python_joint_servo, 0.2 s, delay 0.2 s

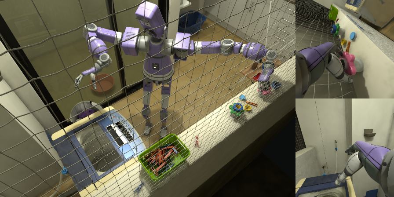R joints -14 114 27 128 34 -77 140, 494 -366 1290, 74 -1 -68, 35 -85 39, 96, tips 15 -12 123, 21 106 124, 4 106 125, -13 107 122. L joints 79 104 -64 35 132 -80 -117, 185 789 1199, 32 43 -84, -80 60 0, 57, tips 14 2 124, 15 -97 125, 6 -44 66, -10 -41 59. Torso joints 532. Base. Camera 1266 245 2300, -60 -16 -79, -22 97 -2
right.servo_j([-0.250, 1.991, 0.478, 2.241, 0.599, -1.341, 2.440])
right.gripper.move(0.096)
right.move_thumb(0.015, -0.012, 0.123)
right.move_index(0.021, 0.106, 0.124)
right.move_middle(0.004, 0.106, 0.125)
right.move_ring(-0.013, 0.107, 0.122)
left.servo_j([1.381, 1.820, -1.120, 0.613, 2.310, -1.402, -2.041])
left.gripper.move(0.057)
left.move_thumb(0.014, 0.002, 0.124)
left.move_index(0.015, -0.097, 0.125)
left.move_middle(0.006, -0.044, 0.066)
left.move_ring(-0.010, -0.041, 0.059)
torso.move(0.532)
base.move(0.000, 0.000, 0.000)

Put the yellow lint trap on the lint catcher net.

right.servo_j([-0.249, 1.989, 0.477, 2.242, 0.598, -1.340, 2.439])
left.servo_j([1.340, 1.839, -1.027, 0.634, 2.271, -1.430, -2.003])
left.gripper.move(0.060)
left.move_thumb(0.015, 0.004, 0.124)
left.move_index(0.015, -0.098, 0.125)
left.move_middle(0.006, -0.044, 0.074)
left.move_ring(-0.010, -0.040, 0.065)
